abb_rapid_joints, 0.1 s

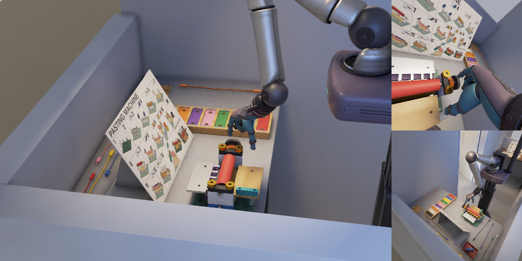R joints 20 71 20 127 35 -61 -11, 400 -41 159, 0 0 -100, 79 -61 0, 59, tips 15 -4 124, 15 98 126, 6 43 74, -10 40 66, -21 39 60. Torso joints 972. Base. Camera 221 1437 1156, 18 -82 -54, -98 -20 -3
MoveAbsJ [19.7,70.6,20.0,126.9,34.7,-60.6,-10.5], vmax, fine, tool0;
g_MoveTo 59.4;
Set_thumb [14.9,-3.6,124.4];
Set_index [15.2,98.2,125.6];
Set_middle [6.5,43.5,74.1];
Set_ring [-9.9,40.4,65.6];
Set_little [-21.5,39.0,59.5];
Set_torso [972.0];
Set_base [0.0,0.0,0.0];

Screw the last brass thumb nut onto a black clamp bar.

MoveAbsJ [21.9,65.8,17.3,132.7,22.8,-58.5,-12.9], vmax, fine, tool0;
g_MoveTo 62.3;
Set_thumb [15.0,-6.0,124.1];
Set_index [15.3,99.5,125.5];
Set_middle [6.5,43.5,74.2];
Set_ring [-9.9,40.2,65.6];
Set_little [-20.8,39.3,59.7];
Set_base [0.0,-0.2,0.0];
